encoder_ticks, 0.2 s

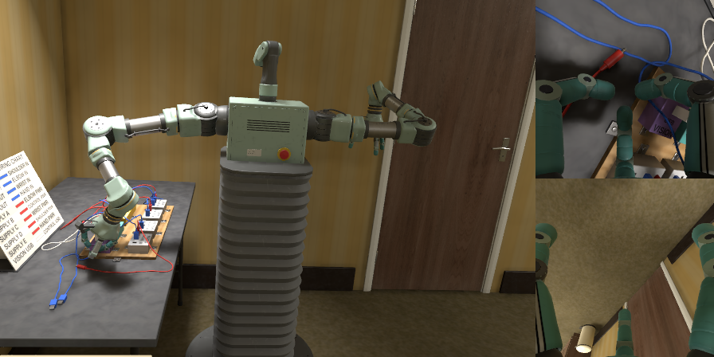R joints 97 100 -68 128 -133 149 151, 231 -474 369, 0 0 -100, 100 0 0, 142, tips 0 -82 147, 71 41 147, -71 41 147. L joints 122 101 98 110 -22 -102 56, -187 565 62, 20 48 -86, 33 79 52, 24, tips 0 20 132, 17 -10 132, -18 -10 132. Torso joints 408. Base. Camera -1527 154 719, 96 -11 -27, -9 -99 7
3153,3189,1269,3509,534,3740,3762,142,0,-82,147,71,41,147,-71,41,147,3436,3194,3158,3303,1799,892,2681,24,0,20,132,17,-10,132,-18,-10,132,408,0,0,2048

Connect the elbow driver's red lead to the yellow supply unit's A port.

3153,3189,1270,3509,534,3740,3762,142,0,-82,147,71,41,147,-71,41,147,3462,3222,3161,3234,1785,957,2682,25,0,20,132,18,-10,132,-18,-10,133,408,0,0,2048
